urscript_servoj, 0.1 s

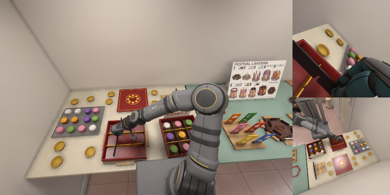R joints 28 42 64 129 -164 -4 102, 331 292 89, 4 12 -99, 13 98 13, 0, tips 13 34 104, 17 43 106, 3 44 104. Torso joints 581. Base. Head -5 48. Camera 18 153 732, 67 -5 -74, -8 -100 0
servoj([0.4806, 0.7319, 1.1084, 2.2567, -2.8698, -0.0657, 1.7803])
rq_move(255)
set_thumb([0.013, 0.034, 0.104])
set_index([0.017, 0.043, 0.106])
set_middle([0.003, 0.044, 0.104])
set_torso([0.581])
set_base([0.000, 0.000, 0.0000])
set_head([-0.0805, 0.8301])

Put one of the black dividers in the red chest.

servoj([0.4705, 0.7546, 1.0931, 2.2287, -2.8891, -0.1113, 1.7444])
rq_move(253)
set_thumb([0.018, 0.061, 0.090])
set_index([0.016, 0.023, 0.095])
set_middle([0.004, 0.037, 0.101])
set_base([0.000, 0.000, -0.0001])
set_head([-0.0826, 0.8300])
